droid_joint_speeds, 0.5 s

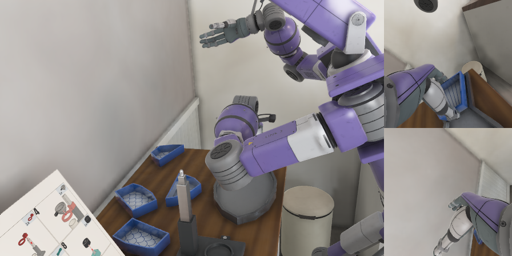R joints 83 62 -9 136 -130 89 -27, 513 -257 1246, 82 57 -3, 50 -75 -43, 96, tips 15 -12 123, 21 106 124, 4 106 125, -13 107 122. L joints 94 8 -82 106 64 -63 3, 346 -185 855, 0 -1 -100, 2 100 -1, 77, tips 15 -3 125, 21 -96 127, 4 -93 126, -12 -93 122. Torso joints 380. Base. Camera 206 916 1417, 29 -87 -39, -96 -28 -8

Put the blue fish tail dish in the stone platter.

[0.00, 0.00, 0.00, 0.00, 0.00, 0.00, 0.00, 0.00, 0.000, 0.000, 0.000, 0.000, 0.000, 0.000, 0.000, 0.000, 0.000, 0.000, 0.000, 0.000, -0.04, 0.00, -0.03, -0.02, -0.03, 0.03, -0.02, 0.35, 0.000, 0.000, 0.000, 0.000, 0.000, 0.000, 0.000, 0.000, 0.000, 0.000, 0.000, 0.000, 0.000, 0.000, 0.000, 0.000]
